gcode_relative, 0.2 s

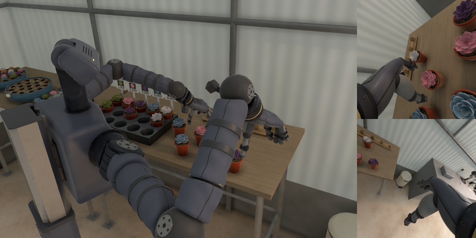R 364 -451 389, 0 0 -100, 100 0 0, 96, tips 15 -12 123, 21 106 124, 4 106 125, -13 107 122, -28 104 102. L 615 100 128, 13 25 -96, -88 48 0, 83, tips 15 2 124, 24 -96 125, 6 -96 125, -10 -40 66, -21 -39 60. Base. Camera -200 -906 875, 50 72 -49, 80 -59 -6

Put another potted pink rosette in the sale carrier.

T2 G91 G1 X1.0 Y-6.7 Z-9.6 A0.0 B0.0 C0.0 S83.2
